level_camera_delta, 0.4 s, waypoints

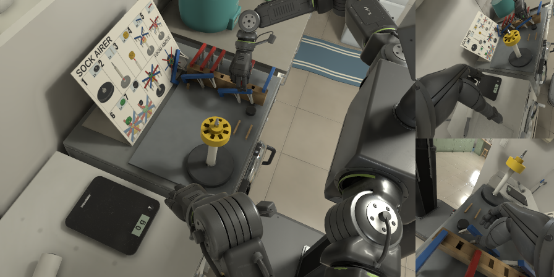R 181 833 768, 20 98 -8, -39 0 -92, 23, tips 13 22 104, 20 57 105, 5 58 105, -8 34 56, -18 33 50. L 21 595 219, 4 100 -8, 50 -8 -86, 81, tips 13 10 103, 18 -89 104, 3 -90 105, -11 -90 102, -24 -88 86. Base. Camera 939, 6 83 55, 100 -7 0

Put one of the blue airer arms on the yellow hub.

R504522498500501500500t500500500i500500500m500500500r500500499l500500500 L499500499t500500500 B500500500
